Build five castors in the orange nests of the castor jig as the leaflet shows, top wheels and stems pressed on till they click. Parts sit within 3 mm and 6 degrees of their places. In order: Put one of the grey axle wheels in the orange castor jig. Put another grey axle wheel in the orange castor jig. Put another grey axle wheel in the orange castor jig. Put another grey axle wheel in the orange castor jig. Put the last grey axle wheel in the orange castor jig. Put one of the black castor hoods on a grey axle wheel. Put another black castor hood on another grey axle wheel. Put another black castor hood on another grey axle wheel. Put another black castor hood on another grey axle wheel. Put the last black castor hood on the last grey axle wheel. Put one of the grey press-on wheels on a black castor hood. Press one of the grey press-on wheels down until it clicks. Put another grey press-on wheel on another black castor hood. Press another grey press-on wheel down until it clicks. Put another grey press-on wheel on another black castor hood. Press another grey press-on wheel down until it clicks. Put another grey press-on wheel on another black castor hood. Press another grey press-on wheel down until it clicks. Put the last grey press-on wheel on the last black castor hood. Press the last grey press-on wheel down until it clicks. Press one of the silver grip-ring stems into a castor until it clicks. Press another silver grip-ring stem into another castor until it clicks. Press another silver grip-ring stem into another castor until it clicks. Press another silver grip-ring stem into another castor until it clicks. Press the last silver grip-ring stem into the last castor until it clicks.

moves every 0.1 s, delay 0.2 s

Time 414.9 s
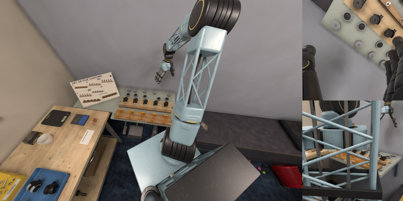C553 R532665445500600501412500453152t500408676i530590678m500590678r470590678e547529352

hold
Ri500503499r500503499
Ri500513494r500513494
Ri500520490r500520490
Ri500527483r500527483
Ri500521485r500521485
Ri500513489r500513489
Ri500507494r500507494
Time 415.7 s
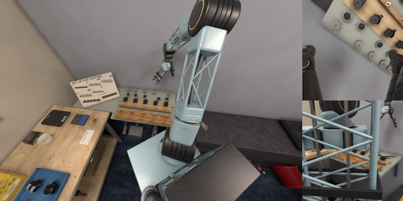C553 R532665445500600501412500453152t500407676i530610668m500590678r470610668e547529352

hold
hold
R496500492500501500500t500504500m500497500
R489501480500503501500t500507500m500493500
R481502467501504501500t500510500m500490500
R477502458501505501500t500510499m500490499
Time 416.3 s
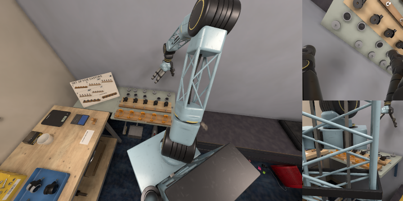C553 R532665444500600500411500454152t500408676i530625657m500589678r470625657e547528351

R475502454501506501500t500509499m500490499
R474502452501506502500t500508500m500490500
R473503452500506502500t500507500m500490500
R474503452500506502500t500507500m500490500
R474503453500506502500t500507500m500489500
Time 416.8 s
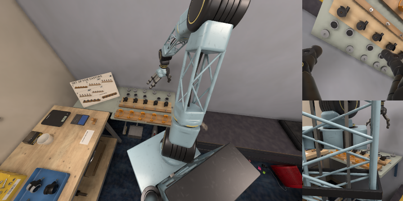C553 R522666426498600503408499461129t500422676i530625657m500574678r470625657e541519339

R474502453501505502500t500507500m500489500
R474502453501505502500t500508500m500489500
R474502453500506502500t500508500m500489500
R477502459500505502500t500509499m500489500
R481502467500504502500t500509499m500488500
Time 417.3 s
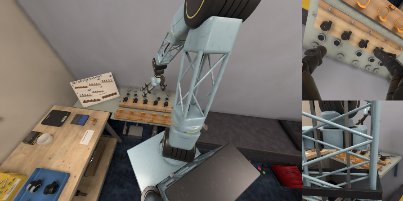C553 R507668400495600505404497472100t500433676i530625657m500556678r470625657e534512324

R488502478t500509500m500488500
R495501490499501501500t500509500m500488500
Rt500509500m500489500
Rt500510500m500489500
Rt500511500m500489500
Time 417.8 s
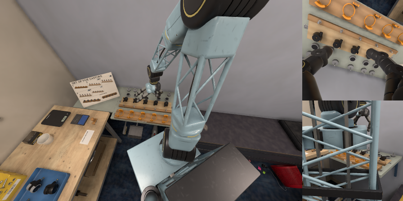C553 R499669385494600506403495478070t500445676i530625657m500539678r470625657e530509315

Rt500512500m500488500
Rt500512500m500495500
Rt500512500m500495500
Rt500512500m500497500
Rt500512500e500497505
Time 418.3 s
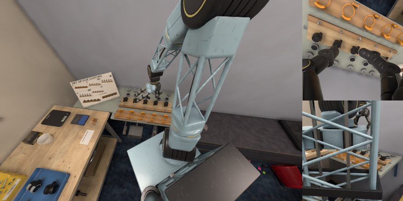C553 R499669385493600506403495478039t500460676i530625657m500523678r470625657e530509315

R500501500t500505500
Rt500506498i500497503m500489496r500497503e500494510
Rt500501500i500500501m500499500r500500501e500493511
Rt500504500m500502501e500490514
Re500491515
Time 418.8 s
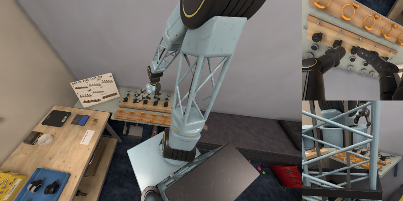C553 R499671385493600505403495478021t500473676i530624657m500517677r470624657e530510317

Rt500502499m500498499e500490516
Rt500508497i500497502m500486494r500497502e499489518
Rt500501500i500501499m500501500r500501499e498488520
Rt500500501i500503497r500503497e497488521
Rt500498502i500505496r500505496e496488521
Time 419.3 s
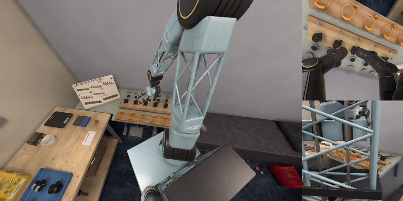C553 R499679385493600505403495478012t500478675i530622659m500514676r470622659e530513325

Ri500505496r500505496e495488521
Ri500503497r500503497e494488521
Ri500501499r500501499e493489522
Re492489521
Ri500502498r500502498e491490521
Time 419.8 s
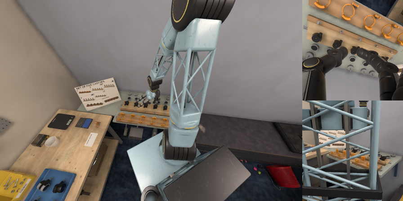C553 R499690385493600505403494478017t500478676i530624658m500519678r470624658e528517336

Re490490521
Re490490521
Ri500503497r500503497e489491521
Re488492520
Re488492519
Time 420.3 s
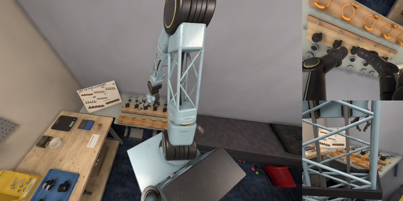C553 R499700385493600505403494478017t500478676i530623659m500519678r470623659e524523347

Re488493519
Re488493518
R500499500e488494517
Re489494517
Re490495515
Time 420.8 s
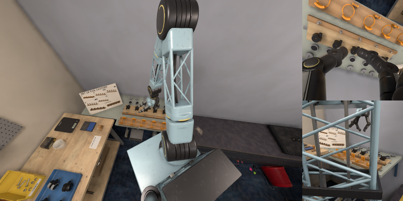C553 R499711385493600505403494478017t500478676i530623659m500519678r470623659e519530357

Re492497511
Re494497508
Re496497506
R500498500
hold
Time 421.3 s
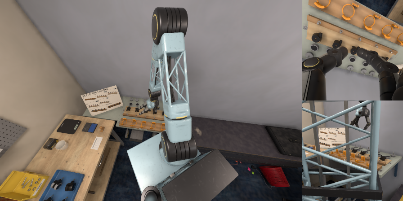C553 R499721385493600505403495478017t500478676i530623659m500519678r470623659e515538364

R500499499e497499502
hold
hold
hold
hold
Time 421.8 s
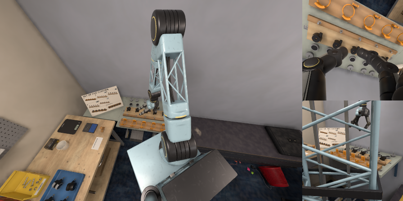C553 R499723385493600506403495478017t500478676i530623659m500519678r470623659e514540366

hold
hold
B500500505
B500500513
B500500522
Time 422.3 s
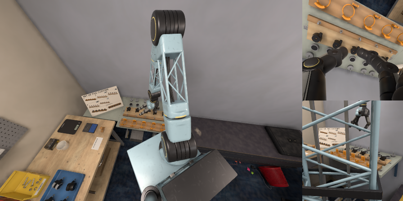C553 R499723385493600506403495478017t500478676i530623659m500519678r470623659e514540366

B500500531
R499500500 B500500539
B500500547
B500500554
B500500562
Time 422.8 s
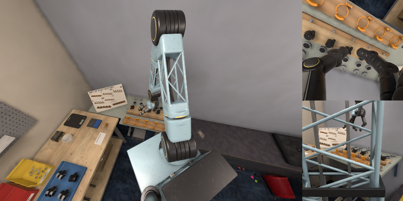C553 R499723385493600506403495478017t500478676i530623659m500519678r470623659e514540366

R499499499 B500500568
B500500572
B500500576
R500500500 B500500580
B500500582
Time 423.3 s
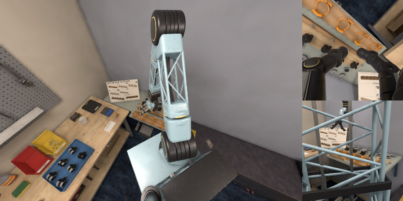C553 R499723385493600506403495478017t500478676i530623659m500519678r470623659e514540366

B500500583
B500500583
B500500583
B500500581
B500500578
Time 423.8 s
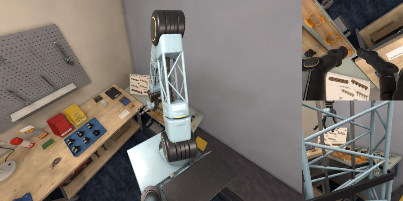C553 R499723385493600506403495478017t500478676i530623659m500519678r470623659e513540366

B500500574
B500500570
B500500565
B500500558
B500500551
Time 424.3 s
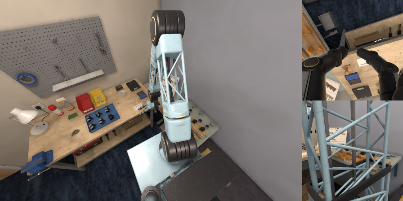C553 R499723385493600506403495478017t500478676i530623659m500519678r470623659e513540366

R501500500 B500500543
B500500535
B500500526
R501500500 B500500517
R502500501 B500500508
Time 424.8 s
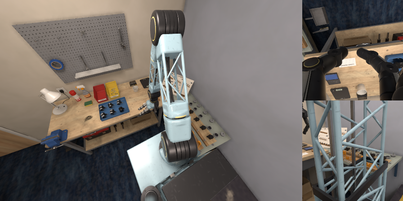C553 R499723385493600506403495478017t500478676i530623659m500519678r470623659e513540366

B504500499
B512500491
B524500482
B535499473
B544499465
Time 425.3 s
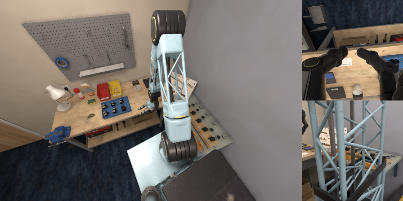C553 R499723386493600506403495478017t500478676i530623659m500519678r470623659e513540368

B552498459
R501500500 B560497454
B566497449
B570497449
B573497446
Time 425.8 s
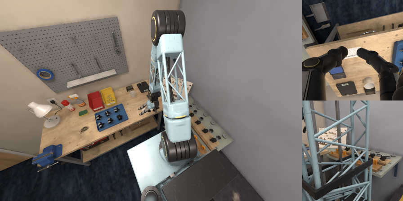C553 R499723386493600506403495478017t500478676i530623659m500519678r470623659e514540367

B573496444
B571496445
B568497449
B563497454
B556498458
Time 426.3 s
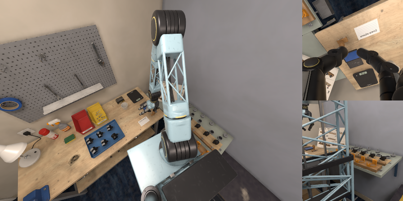C553 R500723385493600506403495478017t500478676i530623659m500519678r470623659e514540366

B548498464
B539499471
B529499478
B518499487
R499499498 B507500493
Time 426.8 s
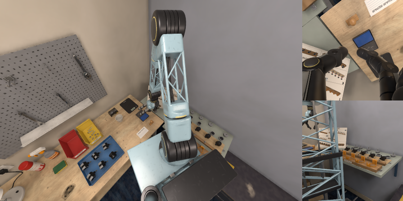C553 R500723385493600505403495478017t500478676i530623659m500519678r470623659e514540365

B498500493
B493500486
B489500475
R502500501 B485500465
B481500455
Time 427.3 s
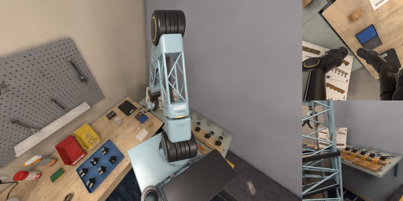C553 R499723385493600506403495478017t500478676i530623659m500519678r470623659e514540366

B478501447
B475501439
R501500500 B472501433
B469502428
B467502422
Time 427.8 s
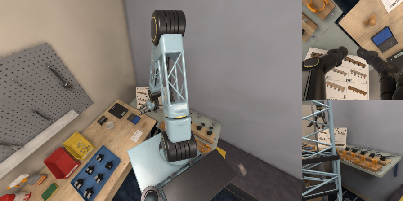C553 R500723385493600506403495478017t500478676i530623659m500519678r470623659e514540366

B466502419
B466502417
R500500500 B465503415
B465503416
B465503418
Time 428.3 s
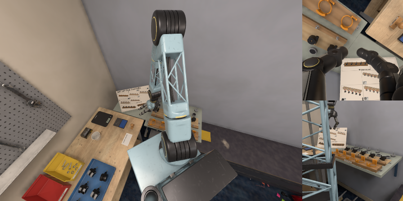C553 R500723385493600506403495478017t500478676i530623659m500519678r470623659e514540366

B467503422
B468502425
B471502432
B473502437
B476502443
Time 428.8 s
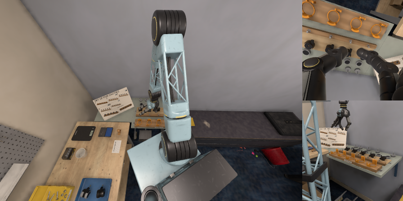C553 R500723386493600506403495478017t500478676i530623659m500519678r470623659e517540365

R499500500 B479501452
B483501462
R498500500 B487501470
B491501479
B495501489
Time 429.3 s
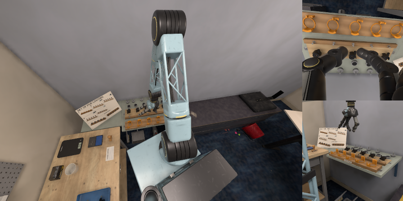C553 R499723385493600506403494478017t500478676i530623659m500519678r470623659e514540366

R499500500
hold
hold
hold
R501501502 B500500500
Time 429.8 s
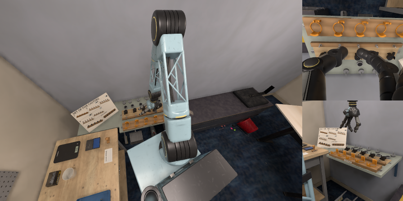C553 R499723385493600506403494478017t500478676i530623659m500519678r470623659e514540366

R504507515500498500500
R508514529501497501500
R512520542501496502500
R514522548502496502500
R514523550502495501500
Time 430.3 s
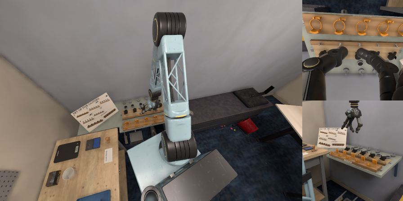C553 R500724389493600506403495476017t500478676i530623659m500519678r470623659e517543370

R514523549502495501500
R514523550502495502500
R515523551502495502500
R515523550502495502500
R513523550502495502500
